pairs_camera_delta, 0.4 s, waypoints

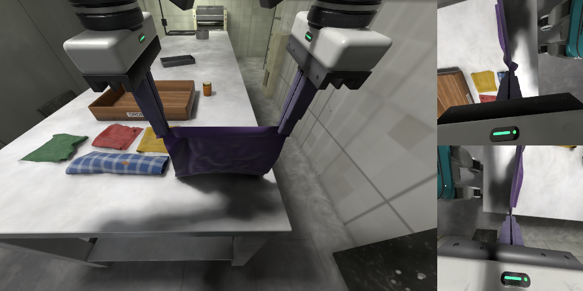R 135 -39 297, 0 62 78, 0 -78 62, 2. L -117 -38 297, 0 62 79, 1 79 -62, 2. Base. Head 0 45. Camera 427, 0 -71 -71

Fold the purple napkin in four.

R: position x=+1 y=+11 z=-47 rotation rx=-0.5 ry=+0.3 rz=-0.4 grip=-2 | L: position x=-2 y=+11 z=-47 rotation rx=-0.9 ry=-0.3 rz=+0.3 grip=-2 | head pan=-0.1 tilt=+0.0
